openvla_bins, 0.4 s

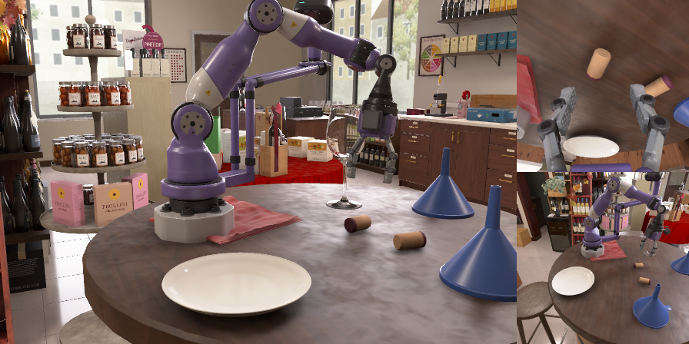R 211 7 912, -14 99 3, 87 13 -48, 58. Camera 281, 0 -98 -19

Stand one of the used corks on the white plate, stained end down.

130 149 135 112 180 144 179
